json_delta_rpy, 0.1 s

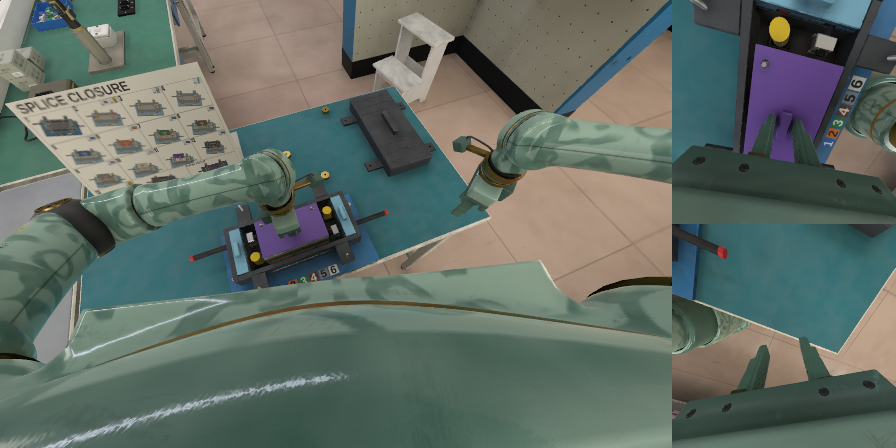R 332 -334 143, 1 1 -100, 77 -64 0, 42. L 334 85 101, 0 1 -100, -97 -26 0, 24. Base. Camera 104 -6 615, 40 -4 -92, -10 -99 0

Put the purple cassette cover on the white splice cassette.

{"left": {"position": {"x": -0.5, "y": 0.5, "z": 4.0}, "rotation": {"roll": -0.2, "pitch": 0.0, "yaw": 0.2}}}
